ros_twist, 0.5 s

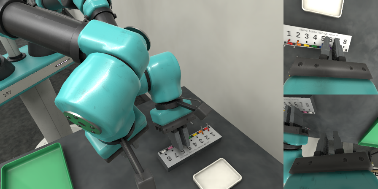R 814 -177 131, -12 29 -95, -32 -92 -24, 17. L 884 -55 48, 45 -23 -86, -45 -89 0, 11. Camera 995 -351 467, -46 62 -64, 83 56 -6

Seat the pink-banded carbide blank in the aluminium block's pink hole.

right_twist: {linear: {x: 0.001, y: 0.013, z: -0.002}, angular: {x: -0.02, y: -0.01, z: 0.05}}
right_gripper: {position: 0.017}
left_twist: {linear: {x: -0.008, y: 0.016, z: 0.052}, angular: {x: -0.07, y: 0.01, z: 0.02}}
left_gripper: {position: 0.017}
